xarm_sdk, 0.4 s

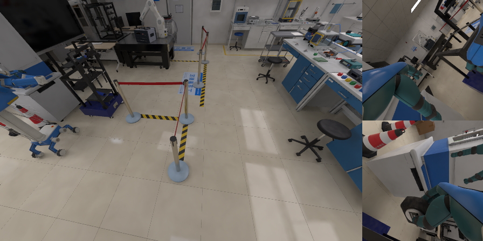R 479 -164 969, 55 -27 -79, 43 90 -1, 26, tips 15 23 124, 23 63 126, 4 64 125. L 501 5 1084, 45 -1 -89, -83 38 -42, 96, tips 15 12 123, 21 -106 124, 4 -106 125. Base. Camera -1330 -2281 1891, 66 -1 -75, -6 -100 -4
right.set_servo_cartesian([478.9, -163.9, 968.9, -179.5, 38.0, 155.1])
right.set_gripper_position(229)
right.move_thumb(14.9, 22.8, 124.3)
right.move_index(22.8, 63.3, 125.6)
right.move_middle(4.2, 64.1, 125.4)
left.set_servo_cartesian([501.2, 5.1, 1083.9, -154.9, 9.5, -110.2])
left.set_gripper_position(850)
left.move_thumb(15.1, 12.0, 123.1)
left.move_index(21.2, -105.7, 124.2)
left.move_middle(4.1, -106.2, 125.3)
base.move(0.0, 0.0, 0.0)

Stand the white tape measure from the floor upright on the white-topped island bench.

right.set_servo_cartesian([477.4, -167.2, 969.8, -179.7, 38.0, 155.0])
right.set_gripper_position(97)
right.move_thumb(19.0, 53.8, 114.3)
right.move_index(20.5, 42.7, 117.6)
right.move_middle(4.4, 53.9, 121.3)
left.set_servo_cartesian([499.4, 1.8, 1085.4, -154.9, 9.7, -110.2])
base.move(-24.9, -63.7, -3.6)
